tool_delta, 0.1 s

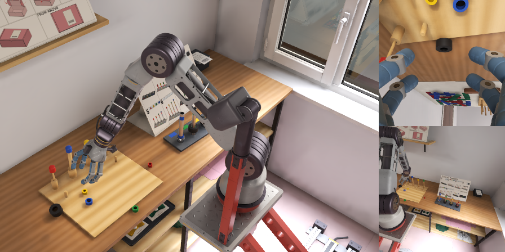R -326 1262 1158, -46 85 -23, 60 11 -80, 62, tips 18 -39 147, 18 39 147, -18 39 147, -18 -39 147. Base. Camera 1425, 4 65 76, 100 -6 0

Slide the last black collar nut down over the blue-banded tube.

R464501546499499500501t500500500i500501500m500500500r500500500 B500500500
